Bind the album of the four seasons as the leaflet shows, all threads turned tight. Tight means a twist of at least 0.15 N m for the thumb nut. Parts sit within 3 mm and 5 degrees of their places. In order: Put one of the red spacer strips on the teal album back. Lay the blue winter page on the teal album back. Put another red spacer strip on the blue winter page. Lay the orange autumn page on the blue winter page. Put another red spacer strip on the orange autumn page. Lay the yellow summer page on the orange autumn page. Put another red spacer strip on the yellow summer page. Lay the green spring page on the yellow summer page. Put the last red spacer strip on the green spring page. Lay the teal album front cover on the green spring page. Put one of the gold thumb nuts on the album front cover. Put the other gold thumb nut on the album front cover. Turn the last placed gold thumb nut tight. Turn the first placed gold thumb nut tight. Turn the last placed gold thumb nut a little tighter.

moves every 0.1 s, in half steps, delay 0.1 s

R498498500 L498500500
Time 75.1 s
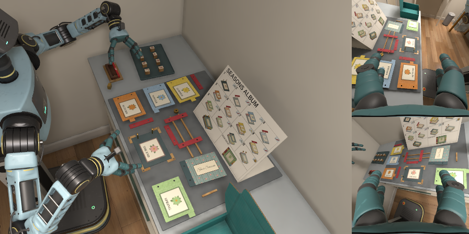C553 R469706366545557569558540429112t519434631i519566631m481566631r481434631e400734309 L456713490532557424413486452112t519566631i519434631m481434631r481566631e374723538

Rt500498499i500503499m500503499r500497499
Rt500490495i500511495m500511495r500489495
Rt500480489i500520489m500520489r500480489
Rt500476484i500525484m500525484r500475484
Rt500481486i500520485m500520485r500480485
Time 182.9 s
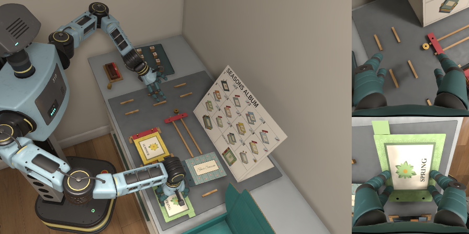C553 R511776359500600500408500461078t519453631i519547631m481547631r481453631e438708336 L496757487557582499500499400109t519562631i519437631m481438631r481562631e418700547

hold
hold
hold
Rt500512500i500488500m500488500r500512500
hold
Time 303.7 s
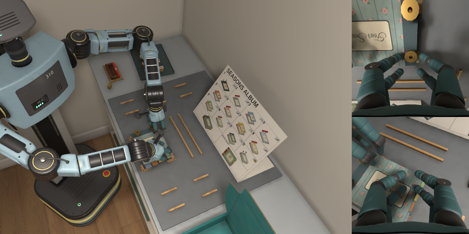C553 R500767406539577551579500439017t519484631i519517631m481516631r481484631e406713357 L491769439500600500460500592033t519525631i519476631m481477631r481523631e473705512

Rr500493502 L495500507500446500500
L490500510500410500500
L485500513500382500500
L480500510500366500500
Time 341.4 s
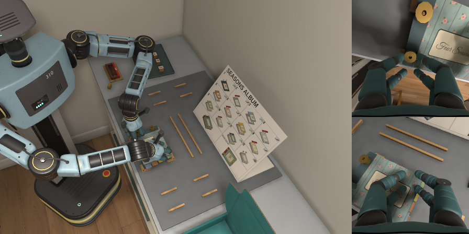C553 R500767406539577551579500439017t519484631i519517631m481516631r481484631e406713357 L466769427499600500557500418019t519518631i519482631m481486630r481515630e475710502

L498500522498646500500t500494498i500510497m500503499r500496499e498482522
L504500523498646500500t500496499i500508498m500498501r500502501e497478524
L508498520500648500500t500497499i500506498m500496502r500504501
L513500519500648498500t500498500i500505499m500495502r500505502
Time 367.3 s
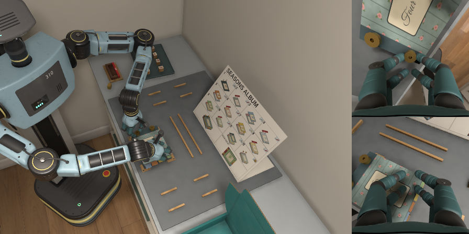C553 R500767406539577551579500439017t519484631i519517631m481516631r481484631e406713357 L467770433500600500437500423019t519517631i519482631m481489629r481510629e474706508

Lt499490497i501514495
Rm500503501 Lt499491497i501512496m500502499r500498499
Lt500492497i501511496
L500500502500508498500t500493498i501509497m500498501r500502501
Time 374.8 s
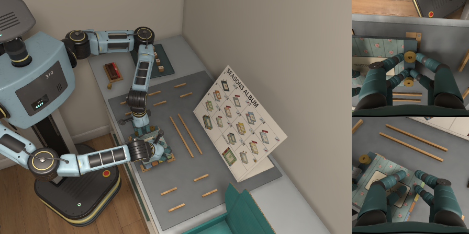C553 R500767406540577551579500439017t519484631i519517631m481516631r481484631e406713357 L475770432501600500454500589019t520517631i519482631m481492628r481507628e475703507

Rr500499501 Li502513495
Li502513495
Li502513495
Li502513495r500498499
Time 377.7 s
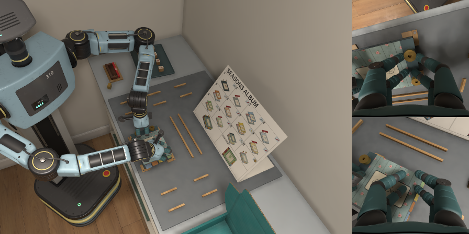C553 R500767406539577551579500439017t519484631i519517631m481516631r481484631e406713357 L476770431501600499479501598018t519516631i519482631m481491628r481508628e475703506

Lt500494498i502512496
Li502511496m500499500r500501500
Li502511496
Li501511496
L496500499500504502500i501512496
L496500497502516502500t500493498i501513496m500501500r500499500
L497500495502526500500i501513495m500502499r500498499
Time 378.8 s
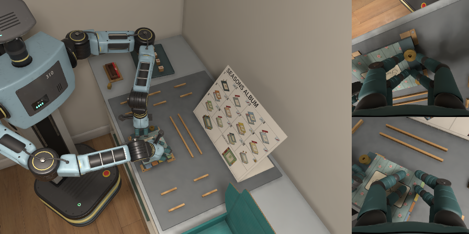C553 R500767406539577551579500439017t519484631i519517631m481516631r481484631e406713357 L476770430500600499491501600018t519516631i519482631m481492628r481507628e475703506

L494500499502502500500i501511496m500499500
Lt499495498i501511496m500499500
Li501510496r500501501
Li501510497
Rm500503502 Lt500497499i501505498
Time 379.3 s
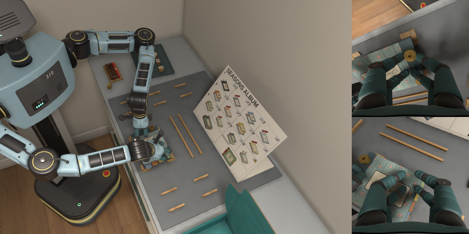C553 R500767406539577551579500439017t519484631i519517631m481516631r481484631e406713357 L476770430500600500492500600019t518516631i519481631m481491628r481508628e475703505

Lt501500500i500500501r500500499
Lt501502500i500498500m500498500r500502499
Lt500504500i500496500m500496500r500504500
Rr500499500 Lt500508500i500493500m500489502r500511502
L500500500i500494499m500488502r500512502
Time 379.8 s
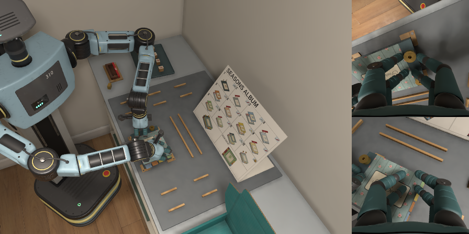C553 R500767406540577551579499439017t519484631i519517631m481516631r481484631e406713357 L475770430500600500492500600025t519520631i519478632m481489628r481511628e475703505

Lt500504500m500489502r500511502
Li500499500r500507502
Li500501500m500496501r500505501
Li500502500r500503501
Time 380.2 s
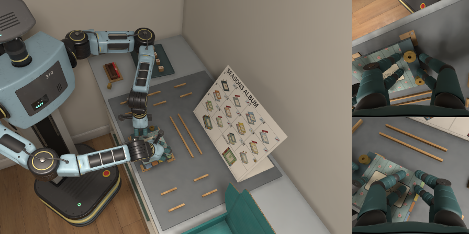C553 R500767406540577551579499439017t519484631i519517631m481515631r481483631e406713357 L475770430500600500492500600035t519525631i519474631m481477630r481523631e475703505

L500486500500498500500
L502462500500494500500
Rm500504502r500500501 L507454505500476500500m500499500
Rm500504502 L512464513500452500500
Rm500505501 L518482520500430500500
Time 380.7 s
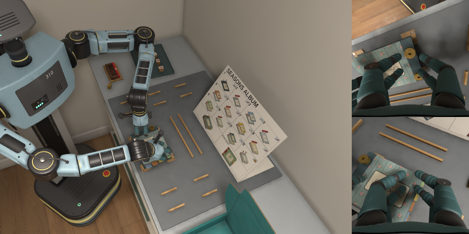C553 R500767406540577551579499439017t519484631i519517631m481515631r481483631e406713357 L476765430500600500488500599034t519525631i519475631m481476631r481524631e475701506

L524490525500416500500
L525496527500410500500
L525498527500408500500e492496521
L526500525500408500500e492496521
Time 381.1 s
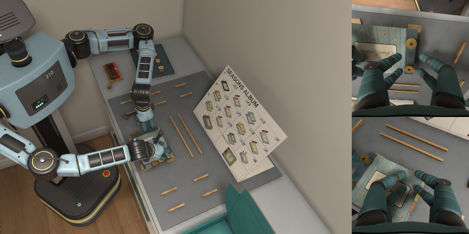C553 R500767406539577551579500439017t519484631i519517631m481516631r481484631e406713357 L479762434500600500444500583034t519525631i519475631m481476631r481524631e474700510

L526502525500408500500e492496521
L524504525500414500500e492498519
L522504523500420500500
Rm500503502 L517508518500436500500
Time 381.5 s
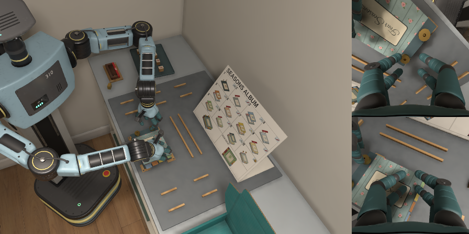C553 R500767406539577551579500439017t519484631i519517631m481517631r481485631e406713357 L484763439500600500409500541034t519525631i519475631m481476631r481524631e472700514

L514514513500452500500
L507516507500472500500
Rm500503501
L500504500500496500500
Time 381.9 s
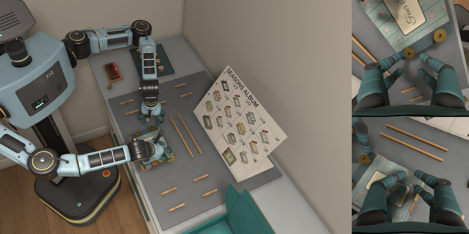C553 R500767406539577551579500439017t519484631i519517631m481516631r481484631e406713357 L487765442500600500400500510034t519525631i519475631m481476631r481524631e472700516

Rr500499500 L500500500
hold
Rr500498500
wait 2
Rm500503502r500499501
hold
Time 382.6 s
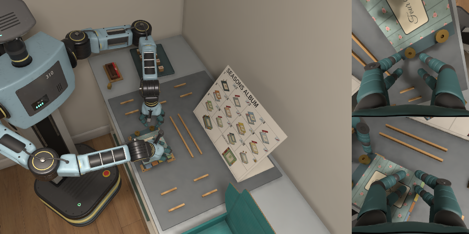C553 R500767406540577551579499439017t519484631i519517631m481516631r481484631e406713357 L487765442500600500400500508034t519525631i519475631m481476631r481524631e471700516

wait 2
L498508498
L498516498
L500522498
Rr500499501 L500522498
L500518498
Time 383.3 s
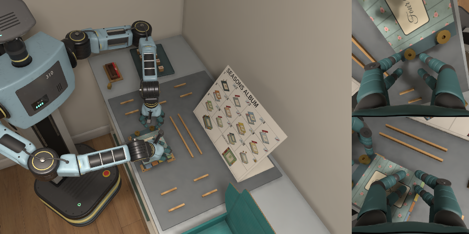C553 R500767406540577551579499439017t519484631i519517631m481516631r481484631e406713357 L487767442500600500400500508034t519525631i519475631m481476631r481524631e472701516

L498512498
hold
hold
Rm500504502
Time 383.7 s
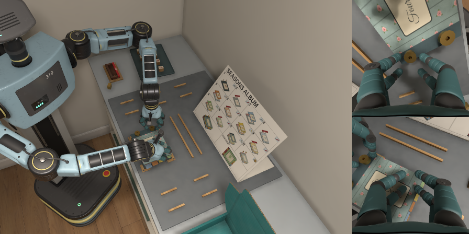C553 R500767406540577551579499439017t519484631i519517631m481516631r481484631e406713357 L487770442500600500400500508034t519525631i519475631m481476631r481524631e472702515

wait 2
Lt500495500i500505500m500504500r500495500
hold
Lt500495500i500505500m500504500r500495500
Lt500495500i500505500m500504500r500495500
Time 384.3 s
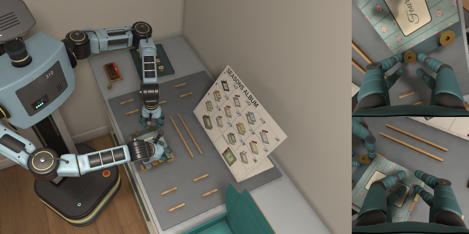C553 R500767406540577551579499439017t519484631i519517631m481516631r481484631e406713357 L487770442500600500400500508026t519521631i519479631m481478631r481521631e472702515

Lt500495500i500505500m500504500r500495500
Li500501500m500504500
Lt500495498i500508497m500506498r500493498
Lt500485493i500524489m500521491r500479490
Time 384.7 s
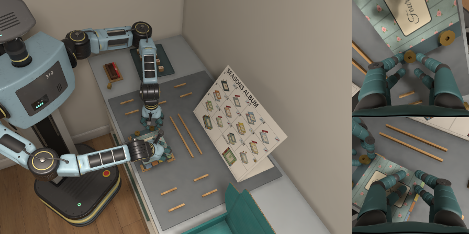C553 R500767406540577551579499439017t519484631i519517631m481516631r481484631e406713357 L487770442500600500400500508021t519517632i519480632m481483631r481516631e472702515

Lt500477488i500535480m500531482r500469481
Lt500480490i500531483m500523487r500477486
L502498498500506500500t500482492i500529486m500515492r500485492
L504498499500520500500t500483493i500528487m500513493r500487493
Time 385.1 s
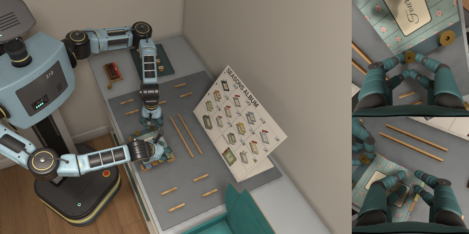C553 R500767406540577551579499439017t519484631i519517631m481516631r481484631e406713357 L487770442500600500400500509017t519515630i519482631m481494626r481504626e472702515

Rm500504501 L504498499500524500500t500484494i500527488m500513494r500488494
L502498498500518500500i500526488m500512494
Lt500485494i500524489m500511495r500489495
Li500523490m500509495r500491495
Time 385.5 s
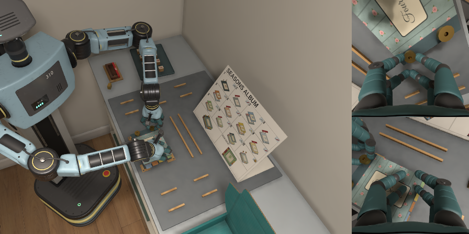C553 R500767406540577551579500439017t519484631i519517631m481516631r481484631e406713357 L487770442500600500402500520017t519516630i519483631m481494627r481505627e472702515

Lt499487495i500521491m500508496r500492496
Li500520492m500507497r500493497
Lt499488495i500519492m500506497r500494497
Lt500488496i500519493m500506498r500495498
L502500498500512500500t500489496i500518493m500505498
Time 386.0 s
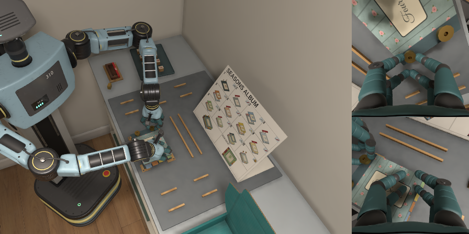C553 R500767406539577551579500439017t519484631i519517631m481516631r481484631e406713357 L487770442500600500402500520017t519516630i519482631m481493627r481505627e472702515

L505500497500528500500
Rr500498501 L505500497500528500500i500517494m500504498r500496498
Rm500503502 Lt499490496i500516494r500497498
Lt499490497m500503499
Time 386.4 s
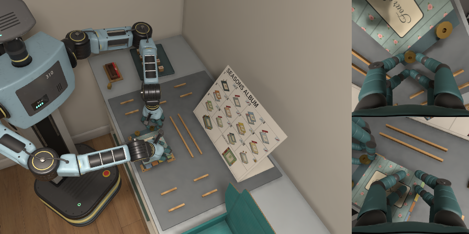C553 R500767406540577551579500439017t519484631i519517631m481516631r481484631e406713357 L488770441500600500405500531018t519516631i519482631m481493627r481505627e472702515

Lr500497499
hold
L498500500500502500500
L500500498500514500500t499491497i500514495m500502499r500498499
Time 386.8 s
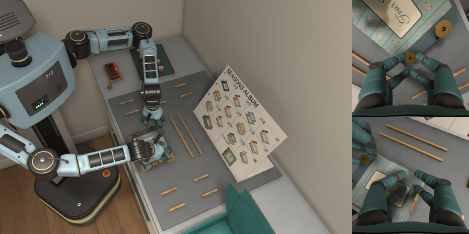C553 R500767406540577551579499439017t519484631i519517631m481516631r481484631e406713357 L488770441500600500406500533018t519517631i519483631m481492628r481506627e472702515

L502500498500528500500i500513495
L503500496500528500500t499492498i500512496m500501500r500499500
L502500498m500500499r500500499
Lt500493498r500501500
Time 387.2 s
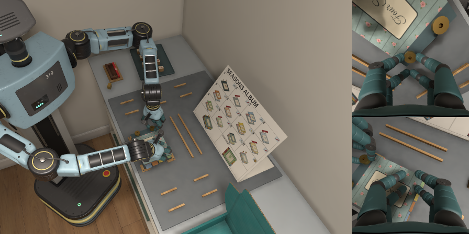C553 R500767406540577551579499439017t519484631i519517631m481516631r481484631e406713357 L488770441500600500410500544018t519516631i519482631m481492628r481506628e472702515

Li501511496m500499500
Rm500503501 Li501510497r500501501
L500500500500502500500i501511496
L500500498500514500500i501511496r500499500
L503500496500528500500
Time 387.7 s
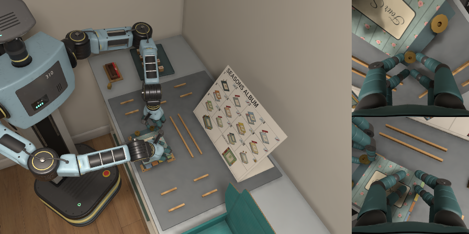C553 R500767406540577551579499439017t519484631i519517631m481516631r481484631e406713357 L489770441500600500411500546018t520517631i519482631m481491628r481507628e472702515

L503500496502528500500
hold
L500500498500508500500i501511497r500501500
hold
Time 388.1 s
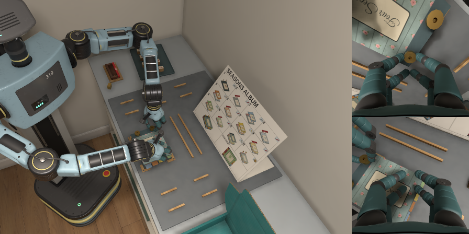C553 R500767406540577551579500439017t519484631i519517631m481516631r481484631e406713357 L489770441500600500418500557019t520517631i519482631m481491628r481507628e472702514

Lt499494498i501510497
Li501510496
L500500498500506498500i501511496
Rr500498501 L503500496500520498500i502511496
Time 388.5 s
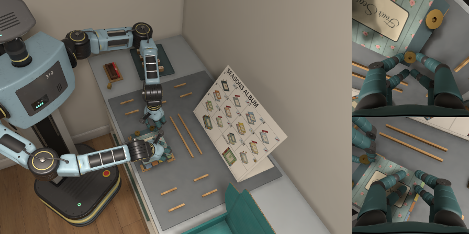C553 R500767406540577551579500439017t519484631i519517631m481516631r481484631e406713357 L489770441500600500419500558019t520517631i519482631m481491628r481507628e472702514

L503500496500528500500t499492497i502512496m500501500r500499499
L503500496500524500500i502512496r500498499
L500500498i502513496m500502499
Lt499491497i502514495m500502499r500498499
